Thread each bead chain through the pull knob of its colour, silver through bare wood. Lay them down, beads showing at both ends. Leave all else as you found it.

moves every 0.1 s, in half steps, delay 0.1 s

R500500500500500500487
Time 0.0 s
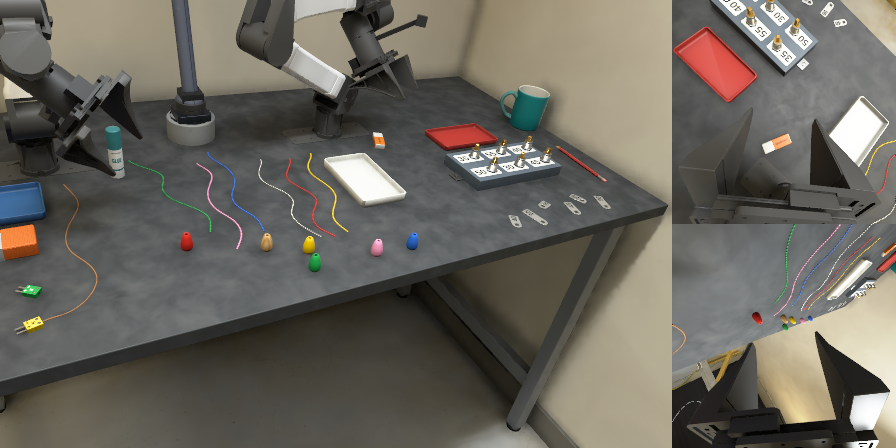C535 R435621449575566509533452581075 L558614547559575471455502411075

R512506505496504504500 L502500500502502500500
R531514511491508509474 L504498502504504498500
R564526520480518518500 L506496505506510497500
R597538532471526527460 L508490505513518493496
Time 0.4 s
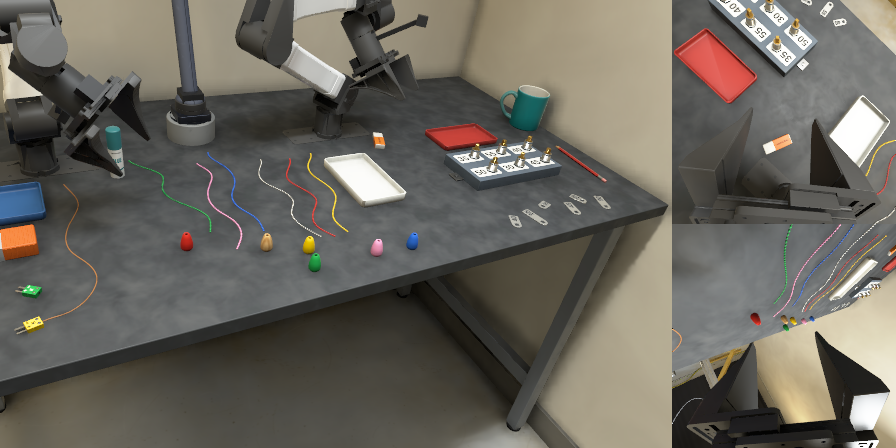C535 R440624451571571502539458582058 L558613547559575471452503412075

R621544540463534529500 L514486505517528490500
R630548545459538528486 L520484504521538488497
R622554544459538526500 L524482502526548484500
R604566542464534523500 L524482496530556481497
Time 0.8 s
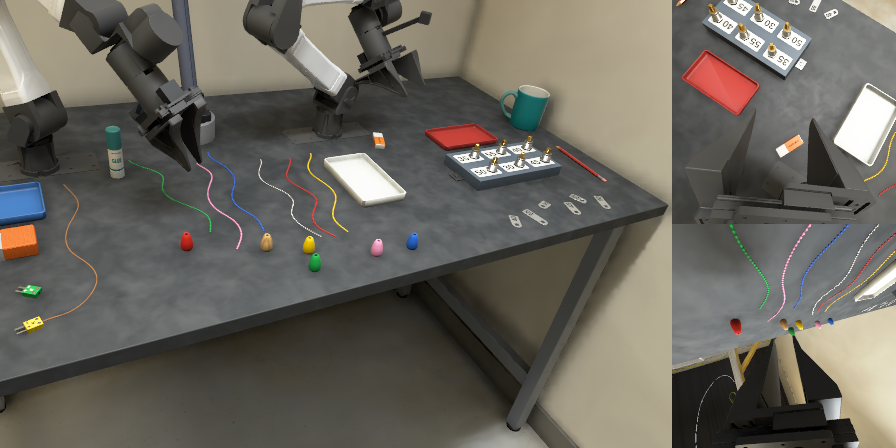C535 R463632458553580471561488578022 L561611547557575467435517426068

R575566531472528517500 L529484491532566477500
R546552521483518510500 L532486485535572473497
R525532510491510505500 L538490480535580469500
L541496474536586465496
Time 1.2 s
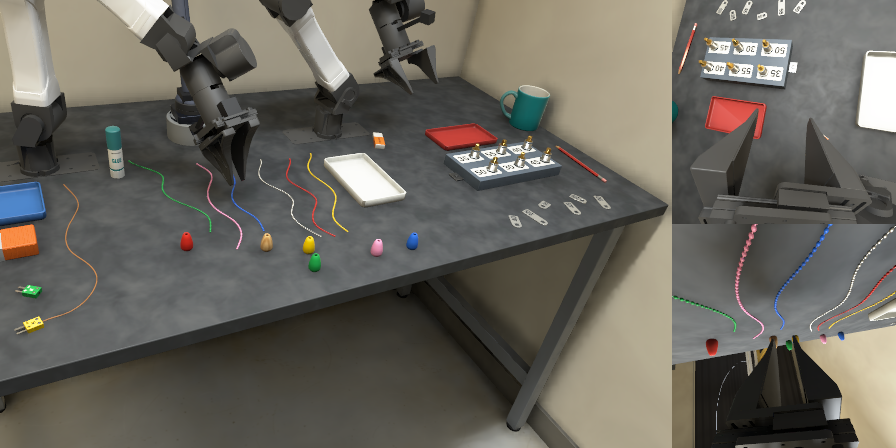C535 R473642462541579454571504570022 L566609545552575459415541467062

L543502466536590461500
L542510458534592459496
R504500498 L543516450532594457500
L542520444531598455497
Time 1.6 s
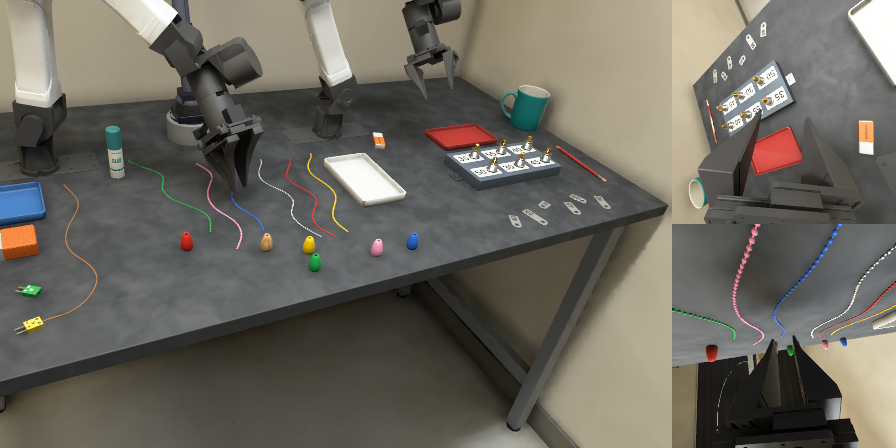C535 R473643463540579453571505570022 L574610537542574447426562527054

L540522436529600453500
L537524427525600450496
L534528415521600448500
L532534401517600445497
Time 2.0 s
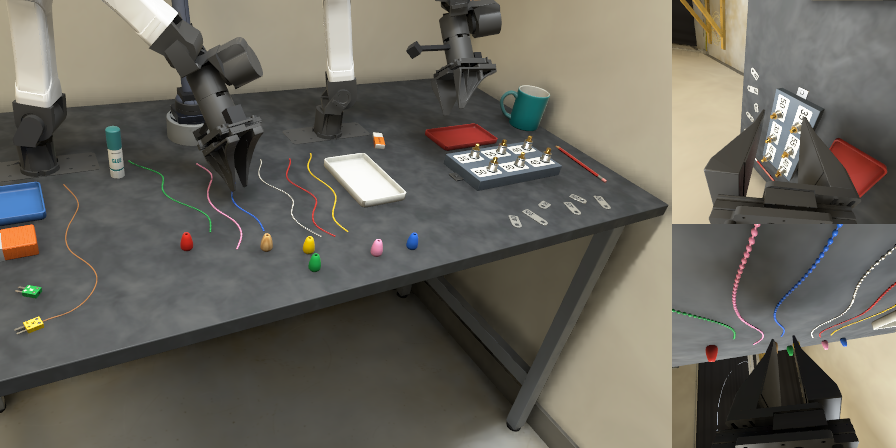C535 R473643463540579453571505570022 L581616522525572436490568573044

L525532388513600445500
L514526379512602443496
L500522371508600442500
L487522368503598444500
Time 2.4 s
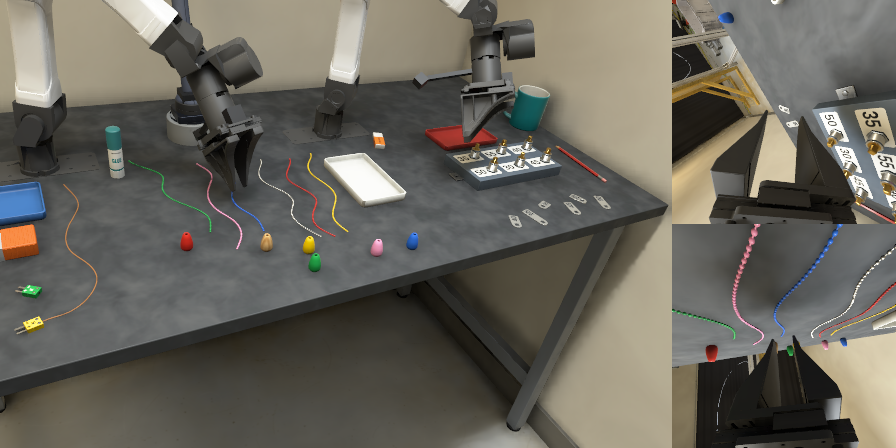C535 R473643463540579453571505570022 L583620502509571430551557564040

L475524365499596446500
L465526366497590447500
L454528373495582451500
L447526382492576455500
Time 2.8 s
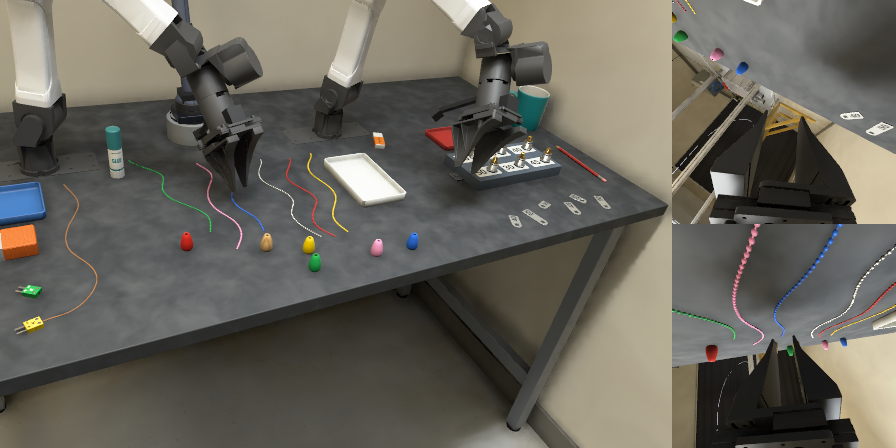C535 R473643463540579453571505570022 L575626474488569429595530513040

L442524396490568459500
L437520407490562463500
L439518422489552469500
L444516434490542475500
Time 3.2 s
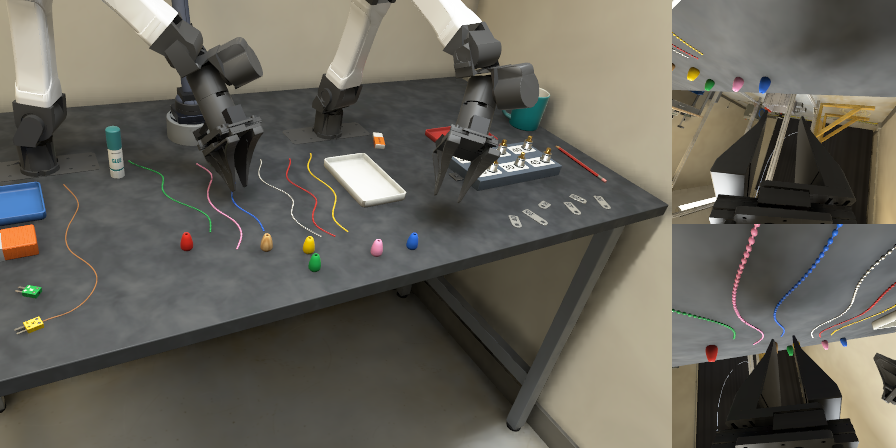C535 R473643463540579453571505570022 L564629459477568430597510478040

L457512450492532481500
L467512465493524485500
L480508478495516489500
L489506487497510492500
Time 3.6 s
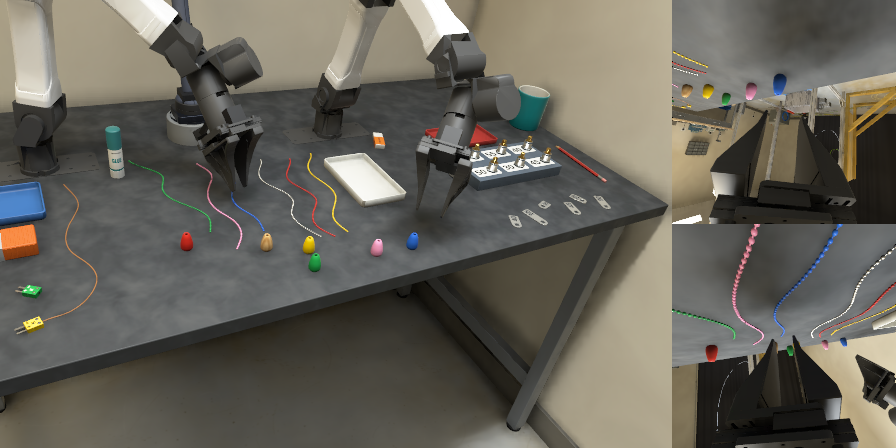C535 R473643463540579453571505570022 L557631452471567431592500461040

L497504494
hold
hold
L496524496498500500497
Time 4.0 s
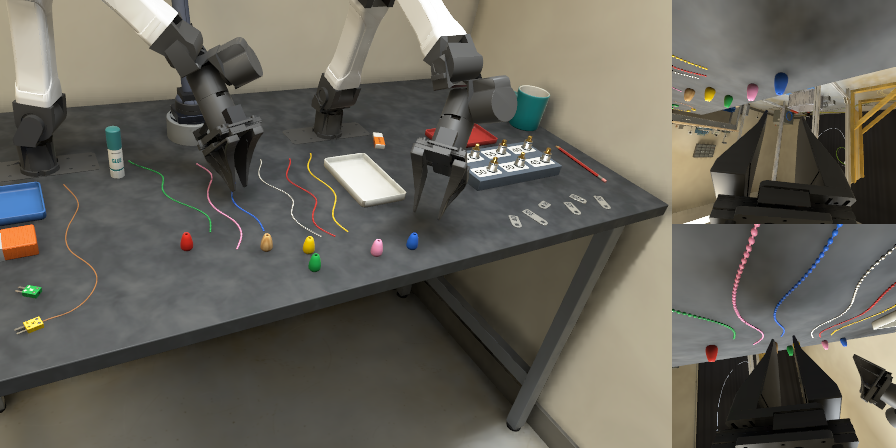C535 R473643463540579453571505570022 L556631451471567431591498459040

L491548493498500502496
L485568488497500506500
L481570486495502506500
L483558488495502506500
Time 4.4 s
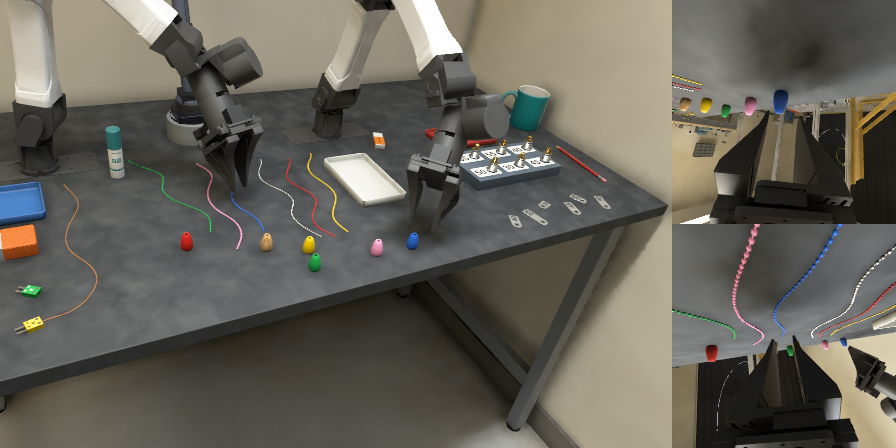C535 R473643463540579453571505570022 L554641450469565431591499459036

L487538493
L492520495
hold
L496508498500500502481
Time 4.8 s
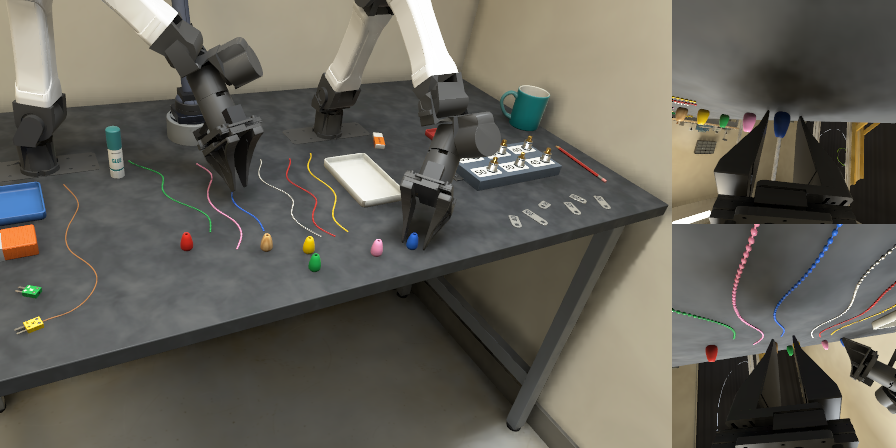C535 R473643463540579453571505570022 L553646449468564430591500459036

hold
L496506498
hold
hold
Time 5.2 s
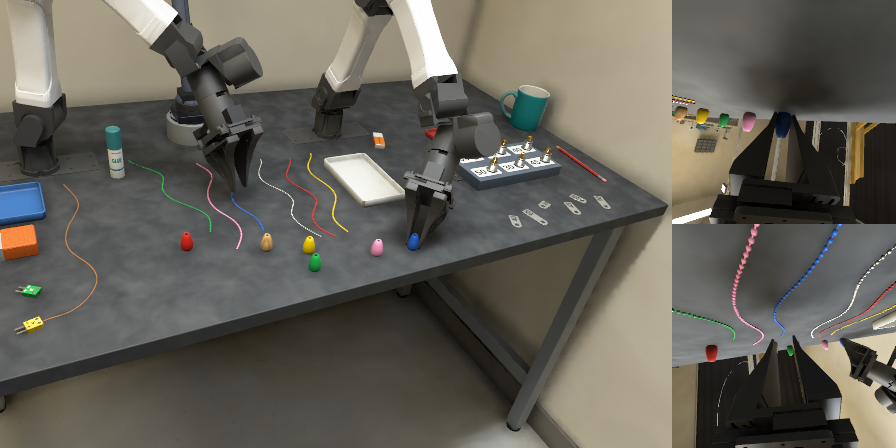C535 R473643463540579453571505570022 L553645448468563429591500459019

hold
L498498500
L496488500507504495500
R505496494498500502500 L491480505533514473500
R507494489498500504500 L484474517560528446500
R505494486497500506500 L473480534579538429500
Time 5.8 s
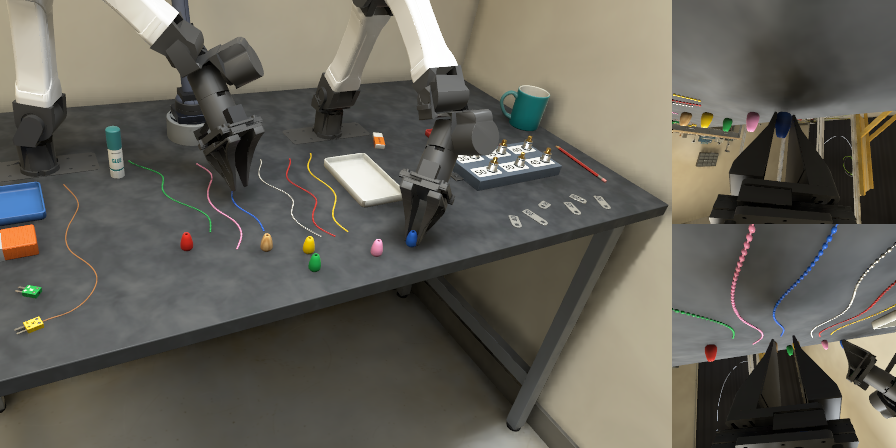C535 R474642462540579453571506570022 L551642449474579444587494451019

R503496486 L465492549588542422500
R501498490500498504500 L462502557590544420500
L462506557588544420500
L467508555581540428500
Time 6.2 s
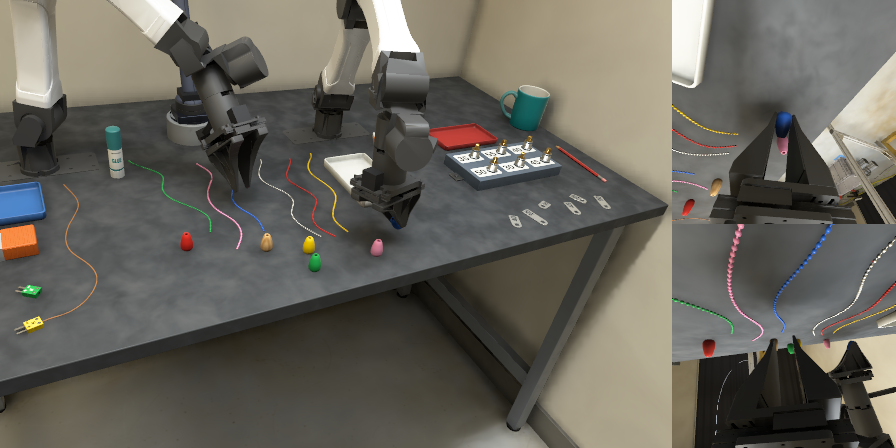C535 R474642460538579453571508570022 L544642458515599499565489425019

L469508549570534439500
L478516536544522460500
L486522521520510480500
L495520512
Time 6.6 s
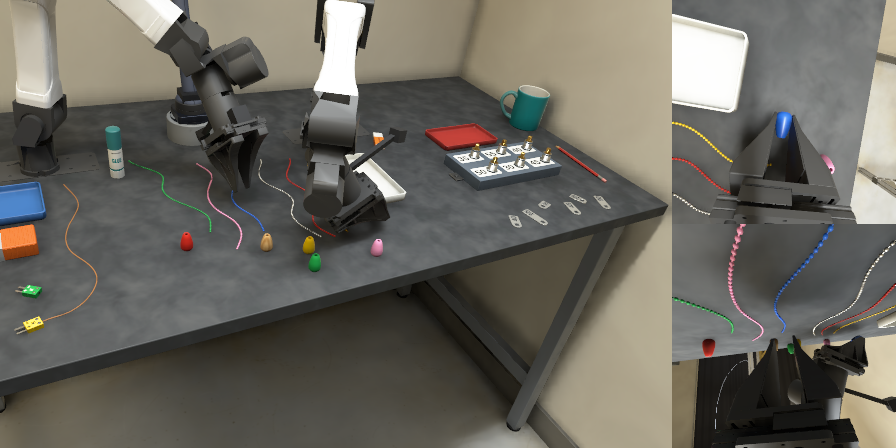C535 R474642460538579453571508570022 L540645465544587524550499413019

L500516504
L502510500
hold
L502502500
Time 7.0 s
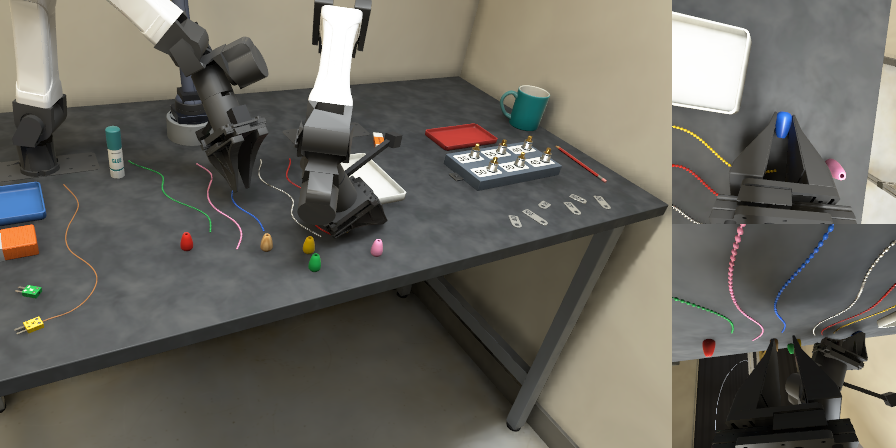C535 R474642460538579453571508570022 L539647466544586525550499413019

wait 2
L502506500
L502510500500500500500
L502510500
L502510500500498500539
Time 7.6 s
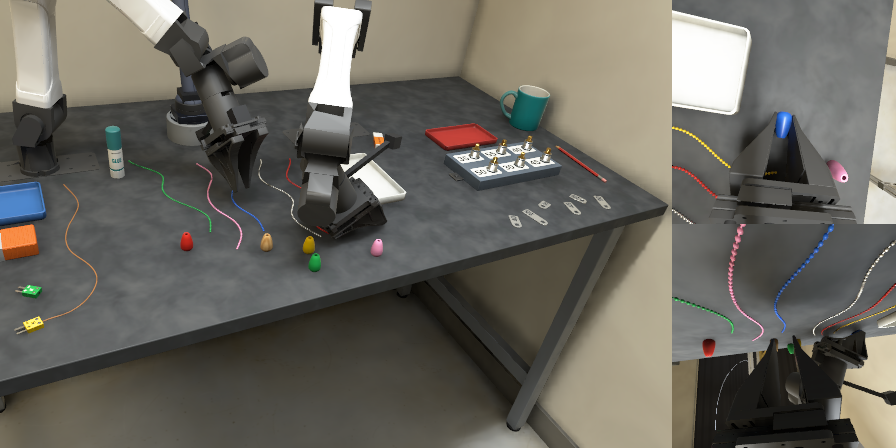C535 R474642460538579453571508570022 L539648466544586525550499413019

hold
L500508500
hold
L498502500500500502500
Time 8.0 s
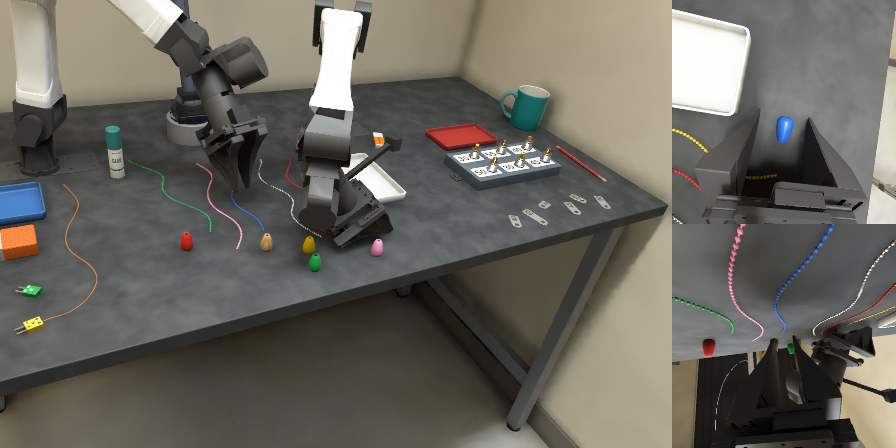C535 R474642460538579453571508570022 L540649466544586525550500414058

L498498498495500508500
L496494498493500513500
L494494497493500511500
hold
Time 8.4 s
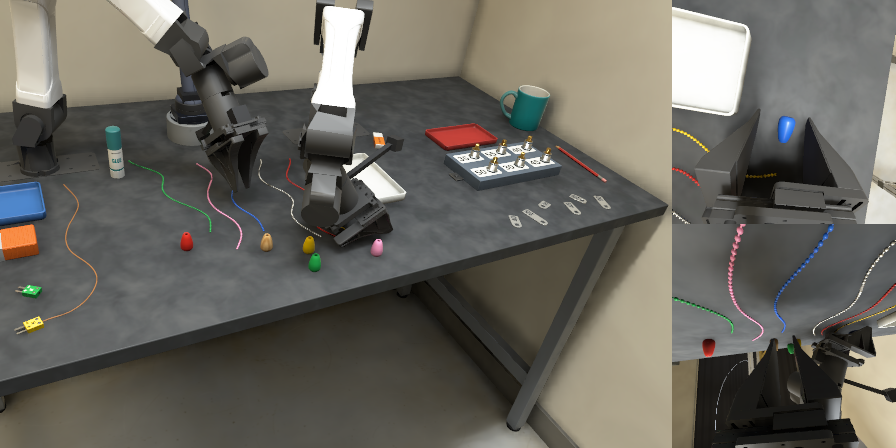C535 R474642460538579453571508570022 L539648466540589523550500414058

hold
hold
hold
hold
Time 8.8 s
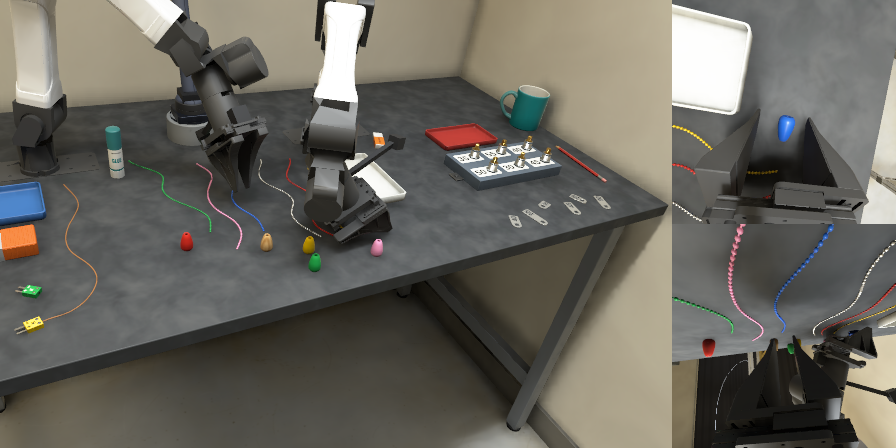C535 R474642460538579453571508570022 L539648466539589523551500414058

hold
hold
R498514500 L500502498500502502492
R498528500 L500502496500502502483
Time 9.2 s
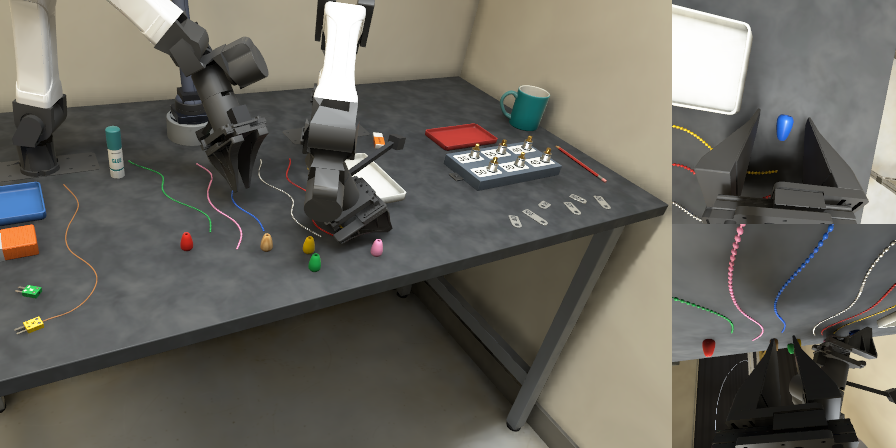C535 R474642460538579453571508570022 L539648466539589523550500414050

R498538498 L499504494
R498540498 L499506492498502502493
R500534498 L499508492
R502524500 L499508494
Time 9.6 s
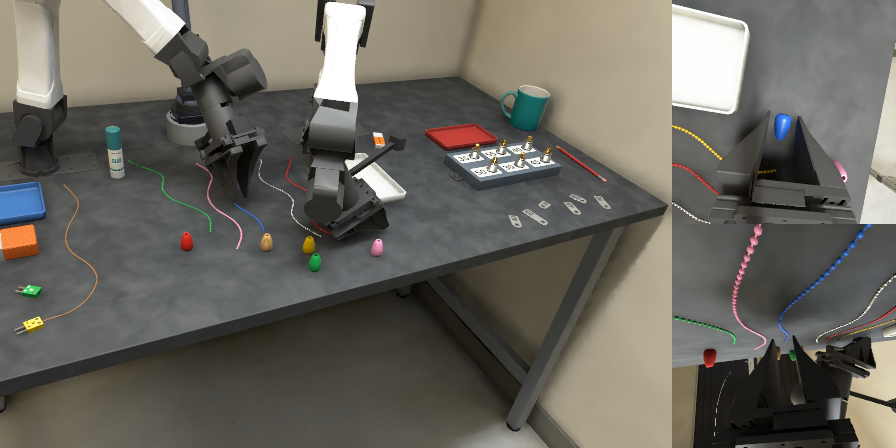C535 R474648460538580453571508570022 L539648465539590522549499413034

R502514500 L498506496
R500508500
hold
R500504502500500500484 L498504498500500502484
